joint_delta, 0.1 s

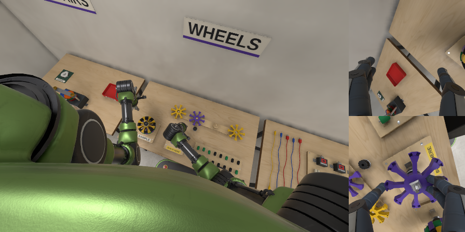R joints -56 1 81 -40 -80 -89, 356 57 109, 0 0 -100, -88 47 0, 80, tips 0 -52 146, 12 45 146, -12 45 147. L joints 24 0 101 0 -106 0, 488 405 216, 51 23 -83, -75 -34 -56, 126, tips 0 75 145, 12 -74 147, -12 -74 147. Torso joints 831. Base. Camera 90 18 1033, 39 11 -91, 27 -96 0

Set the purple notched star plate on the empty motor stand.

R501502486498510507485t500514500i500489500m500489500 B500500500
